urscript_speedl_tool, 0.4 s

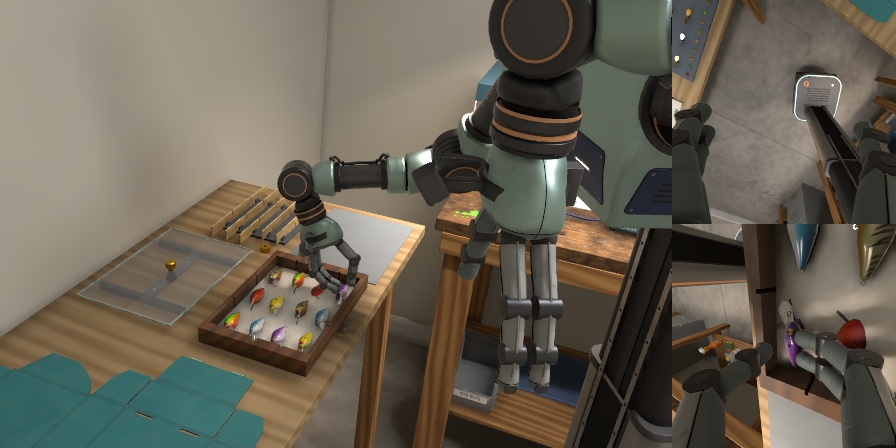R 61 725 1133, 44 88 -15, -84 47 28, 20, tips 0 -19 146, 12 18 147, -12 19 147. L 151 303 439, 0 100 0, -9 0 100, 126, tips 0 75 145, 12 -74 147, -12 -74 147. Base. Camera 763, 3 46 89, 100 -7 0

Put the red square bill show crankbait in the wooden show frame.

speedl(in_tool([-0.002, -0.001, -0.038, -0.26, 0.00, 0.00]), a=5) # right
rq_move(214) # right
set_thumb([0.000, 0.000, 0.000]) # right
set_index([0.000, 0.000, 0.000]) # right
set_middle([0.000, 0.000, 0.000]) # right
speedl(in_tool([0.001, 0.000, 0.000, 0.00, 0.00, 0.00]), a=5) # left
rq_move(0) # left
set_thumb([0.000, 0.000, 0.000]) # left
set_index([0.000, 0.000, 0.000]) # left
set_middle([0.000, 0.000, 0.000]) # left
set_base([0.000, 0.000, 0.000])
